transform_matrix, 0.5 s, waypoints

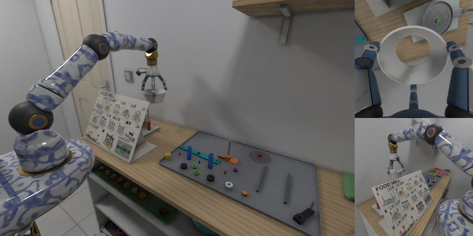R 658 11 262, 4 1 -100, 75 66 3, 142, tips 0 -81 146, 69 39 147, -70 39 147. Base. Camera -95 -683 504, 76 53 -38, 57 -82 0
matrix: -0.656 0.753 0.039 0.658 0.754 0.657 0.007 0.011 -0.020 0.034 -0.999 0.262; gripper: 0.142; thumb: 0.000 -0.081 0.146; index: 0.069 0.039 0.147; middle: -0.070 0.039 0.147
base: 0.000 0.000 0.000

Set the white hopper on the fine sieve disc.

matrix: -0.713 0.700 0.042 0.620 0.700 0.714 0.005 0.117 -0.026 0.033 -0.999 0.234; gripper: 0.130; thumb: 0.000 -0.073 0.149; index: 0.061 0.034 0.150; middle: -0.061 0.033 0.150
